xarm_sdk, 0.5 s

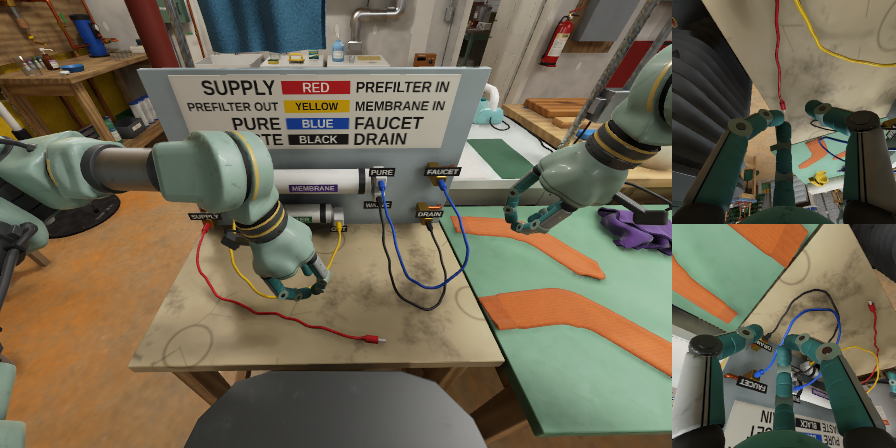R 443 -317 240, 26 14 -95, -22 97 9, 19, tips 0 -35 147, 7 4 147, -7 4 147. L 361 43 165, 5 -29 -96, 98 19 -1, 19, tips 0 36 146, 8 -4 147, -7 -4 147. Base. Head 0 41. Camera 109 -1 527, 75 0 -66, 0 -100 0
right.set_servo_cartesian([443.2, -316.8, 240.0, 174.8, 16.8, -168.7])
right.set_gripper_position(113)
right.move_thumb(0.0, -35.3, 146.5)
right.move_index(7.4, 4.3, 146.7)
right.move_middle(-7.2, 4.5, 147.1)
left.set_servo_cartesian([360.6, 43.0, 164.8, -179.7, 17.1, 101.2])
left.set_gripper_position(116)
left.move_thumb(0.0, 35.9, 146.5)
left.move_index(7.6, -4.0, 146.8)
left.move_middle(-7.5, -4.3, 146.6)
base.move(0.0, 0.0, 0.0)
head.move(-0.1, 41.2)

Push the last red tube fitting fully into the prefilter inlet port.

right.set_servo_cartesian([443.2, -317.2, 239.9, 174.8, 16.8, -168.7])
right.set_gripper_position(109)
right.move_thumb(0.0, -35.3, 146.6)
right.move_index(6.8, 3.9, 146.6)
right.move_middle(-6.1, 4.1, 146.6)
left.set_servo_cartesian([322.2, -49.2, 116.2, -181.1, 16.4, 78.7])
left.set_gripper_position(114)
left.move_thumb(0.0, 36.5, 145.8)
left.move_index(7.0, -3.6, 146.5)
left.move_middle(-7.2, -4.5, 146.4)
base.move(0.1, 0.0, 0.0)
head.move(0.0, 41.2)
